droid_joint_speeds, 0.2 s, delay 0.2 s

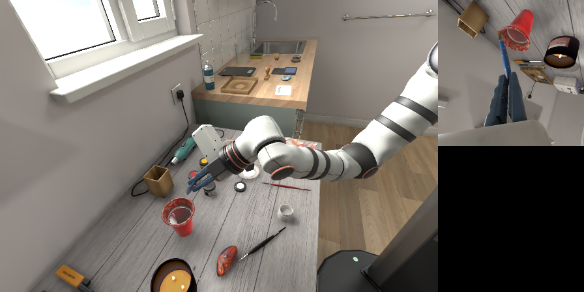R joints 26 8 93 -10 -73 -27, 587 -325 973, 70 -30 -65, -19 79 -58, 7. Torso joints 794. Camera 632 22 1345, -25 -76 -60, -92 38 -9

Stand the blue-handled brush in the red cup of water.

[0.22, 0.00, -0.27, 0.09, 0.08, 0.30, 1.00, 0.000]
